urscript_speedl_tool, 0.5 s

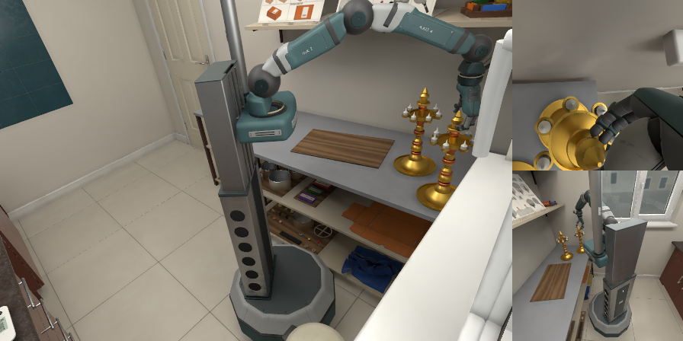R 618 513 973, 2 80 60, -3 60 -80, 45, tips 15 17 124, 21 77 125, 4 77 125. Base. Camera 865, -8 53 84, 99 15 0

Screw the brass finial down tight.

speedl(in_tool([0.005, -0.005, 0.004, 0.00, -1.31, -1.75]), a=5)
rq_move(135)
set_thumb([0.000, 0.000, 0.000])
set_index([0.000, 0.000, 0.000])
set_middle([0.000, 0.000, 0.000])
set_base([0.000, 0.000, 0.000])
